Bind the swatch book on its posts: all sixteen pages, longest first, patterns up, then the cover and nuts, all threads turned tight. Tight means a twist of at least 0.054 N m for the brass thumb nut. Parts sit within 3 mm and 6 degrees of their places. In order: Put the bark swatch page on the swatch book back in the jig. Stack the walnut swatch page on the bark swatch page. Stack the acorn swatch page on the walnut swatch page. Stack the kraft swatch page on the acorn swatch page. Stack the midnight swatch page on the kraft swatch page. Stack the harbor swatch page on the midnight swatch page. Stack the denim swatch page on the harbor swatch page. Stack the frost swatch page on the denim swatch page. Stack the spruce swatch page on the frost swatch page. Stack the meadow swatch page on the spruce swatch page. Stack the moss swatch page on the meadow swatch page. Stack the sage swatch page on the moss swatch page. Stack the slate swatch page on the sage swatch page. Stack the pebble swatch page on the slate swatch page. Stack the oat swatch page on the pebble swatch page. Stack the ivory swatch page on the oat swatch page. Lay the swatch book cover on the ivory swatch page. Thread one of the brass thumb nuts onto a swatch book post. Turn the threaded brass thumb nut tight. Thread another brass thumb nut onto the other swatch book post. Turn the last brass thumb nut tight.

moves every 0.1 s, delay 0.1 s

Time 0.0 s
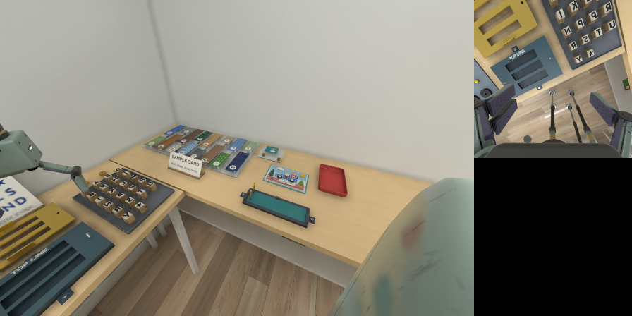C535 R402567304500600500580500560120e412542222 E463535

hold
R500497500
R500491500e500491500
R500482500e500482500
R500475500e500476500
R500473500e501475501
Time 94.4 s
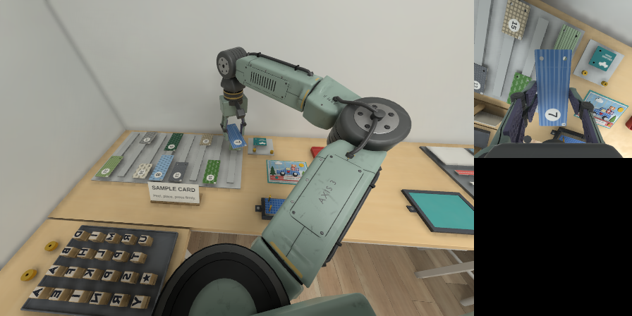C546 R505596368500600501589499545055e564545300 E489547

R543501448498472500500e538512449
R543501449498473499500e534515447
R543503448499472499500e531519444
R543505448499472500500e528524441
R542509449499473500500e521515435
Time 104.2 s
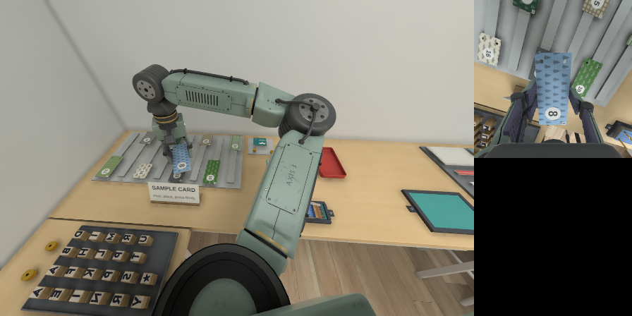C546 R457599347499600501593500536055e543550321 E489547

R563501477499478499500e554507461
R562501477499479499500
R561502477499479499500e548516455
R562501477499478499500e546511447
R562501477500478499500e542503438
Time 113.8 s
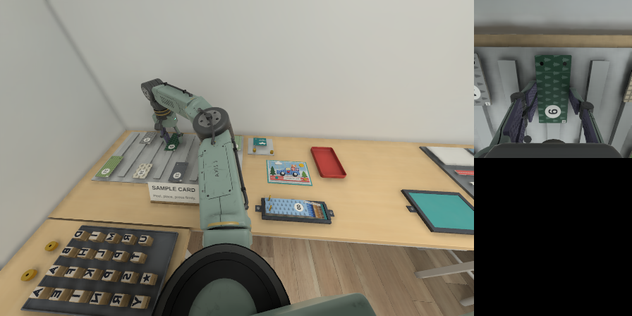C546 R423626401501600499600499493055e486564337 E489547

R502474499e501484497
R505465497500499500500
R512460491500496500500
R521463484500492500500
R535472476500488500500e551476495
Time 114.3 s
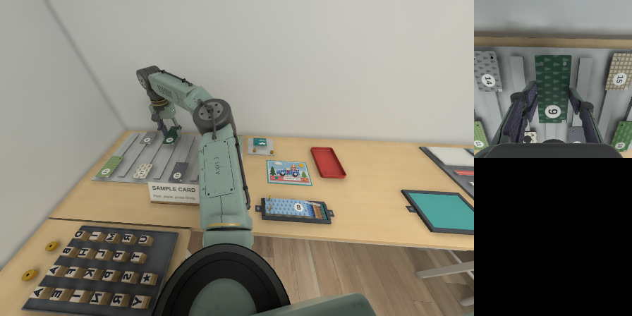C546 R426611398500600500600500497055e493555336 E489547

R545484469499484500500e562479491
R552494464499482500500e568485487
R555498462498480500500e569490482
R557500460498480500500e567493478
R557501460499480500500e565496473
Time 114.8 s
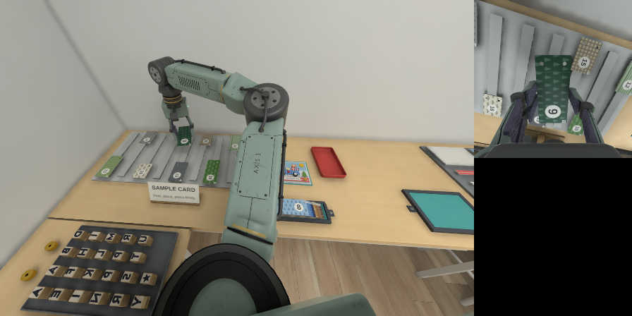C546 R450605382500600501596500527055e527547328 E489547

R557501460499479499500e561498469
R555501461498480499500e556501466
R556501460498480499500e554503462
R556501460499480500500e552506458
R556500461499480500500e549508454
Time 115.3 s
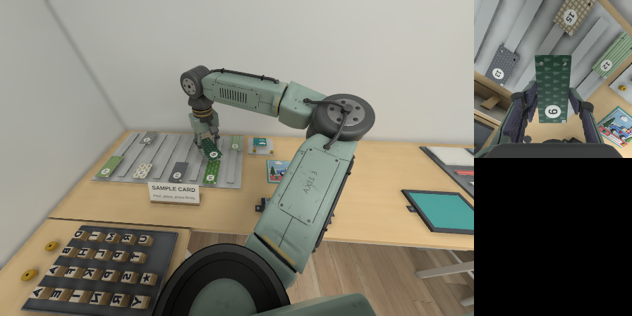C546 R479605361500600501581499559055e557547309 E489547

R557501461499480500500e546511450
R557501460499480499500e543514446
R556501461499480499500e539517443
R557500460499479499500e535520439
R555500461499480500500e529521437
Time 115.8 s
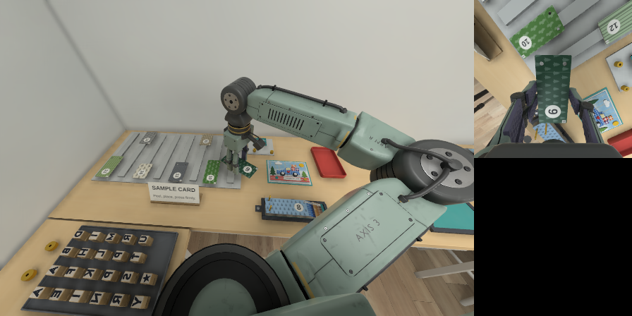C546 R508605341500600501555499584055e579555280 E489547

R556501461499480500500e523521434
R556501461499480500500e515509427
R555502461499480499500e508507427
R553505462499481499500e500500428
R543511470499485500500e498505440
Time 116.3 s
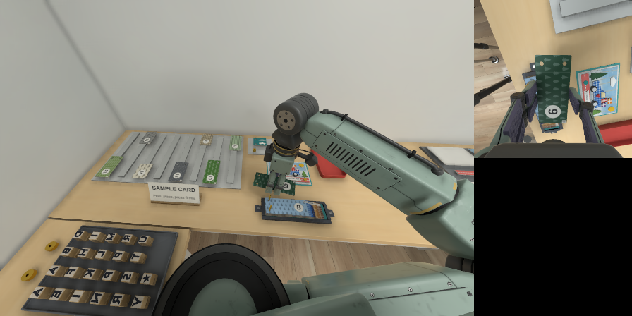C546 R539606319500600501519499598055e586561243 E489547

R533517477500488500500e497513456
R518518487500493499500
R508515495500497499500
R502508500
hold
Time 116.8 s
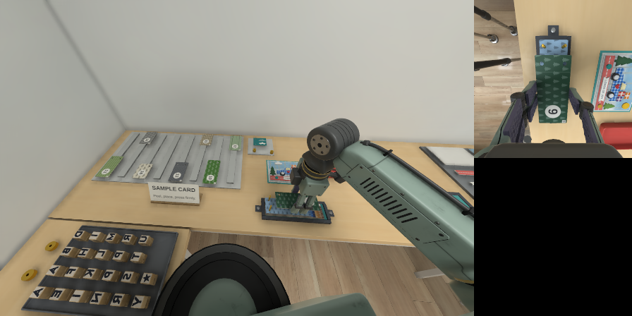C546 R548613312500600501507499600055e585566231 E489547

R500500500
hold
R499500500
R496500500
R491499501
R488499502
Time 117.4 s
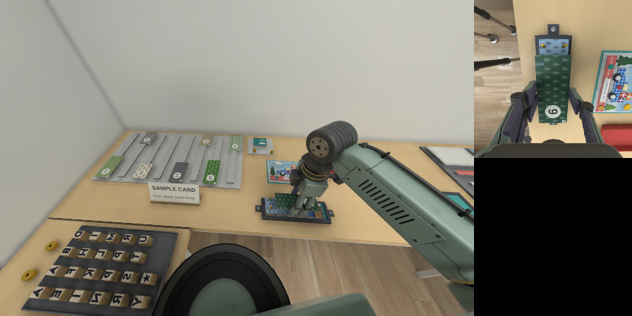C546 R547614312500600501507499600055e586566232 E489547

R487499502
R489500501
R491501501
hold
R497501500
